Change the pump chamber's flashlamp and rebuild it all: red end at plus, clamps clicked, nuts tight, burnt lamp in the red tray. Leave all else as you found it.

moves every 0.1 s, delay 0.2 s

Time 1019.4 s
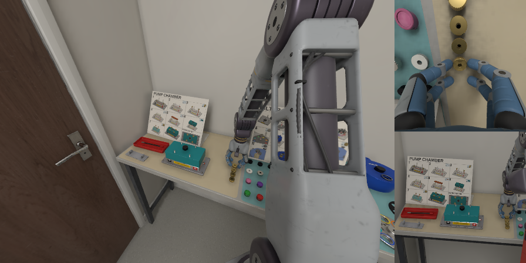C533 R552631377500600500407500537024t518480647i518520647m482520647r482480647e546491322 E482533

Rt500510496i500487495m500488495r500512495
Rt500516493i500478490m500481491r500519491
Rt500517493i500476489m500481491r500519491
R500496500t500518493i500475489m500487494r500513494
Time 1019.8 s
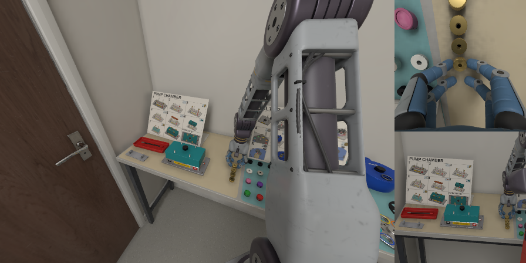C533 R552631377500600500407500537021t518482647i518518647m482513645r482487645e546491322 E482533

R500488500
R500478500
R500469500
R498461501500498500500
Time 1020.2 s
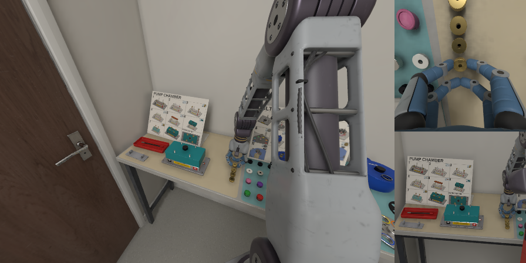C533 R552630377500600500407500537019t518483646i518518646m482506642r482494642e546490321 E482533

R494456501500495500500
R486458503500490500500
R477466505500483500500
R466477507499474500500
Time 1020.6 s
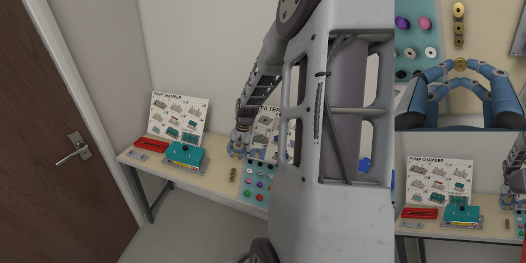C533 R551613377500600500406500534019t518483646i518518646m482506642r482494642e545484310 E482533

R456486510499466500500
R448494512500460500500
R444498513500457500500
R442500513500456500500
